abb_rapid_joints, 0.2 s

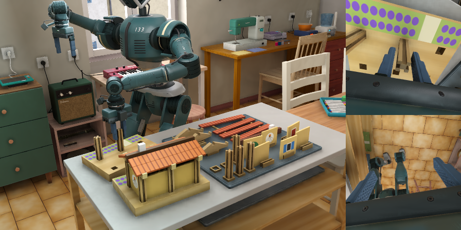R joints 129 57 -103 120 -62 97 -118, 350 -225 356, 0 0 -100, 0 -100 0, 110. L joints 77 51 -89 91 -98 82 -58, 496 279 102, 0 0 -100, -99 14 0, 31. Torso joints 408. Base. Camera 1359 1296 718, -71 -60 -38, -63 77 -4
T_ROB_R: MoveAbsJ [129.2,57.1,-103.0,119.8,-61.8,97.3,-117.9], vmax, fine, tool0;
T_ROB_R: g_MoveTo 110.0;
T_ROB_L: MoveAbsJ [77.4,50.6,-88.8,90.6,-98.5,81.6,-57.7], vmax, fine, tool0;
T_ROB_L: g_MoveTo 31.3;
Set_torso [407.8];
Set_base [0.0,0.0,0.0];

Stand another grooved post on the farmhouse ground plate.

T_ROB_L: MoveAbsJ [78.5,50.9,-88.2,91.2,-97.8,83.0,-57.5], vmax, fine, tool0;
